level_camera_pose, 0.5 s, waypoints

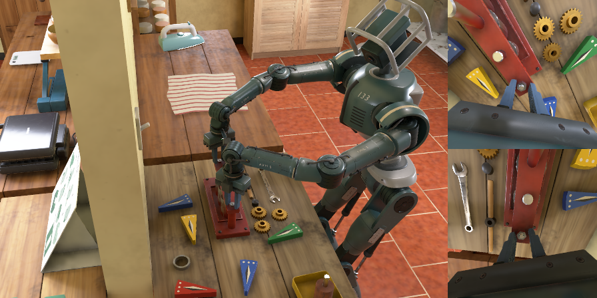R -8 1132 1517, 0 100 0, -85 0 -52, 26. L 39 1135 1271, 0 100 -1, 83 -1 -56, 26. Base. Camera 1269, 0 58 81, 100 -1 0
R498783629500600500415500448026 L510784568500600499583499444026 B500500500

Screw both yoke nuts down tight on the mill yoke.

R498783629500600500415500447000 L510784568500600499583499444000
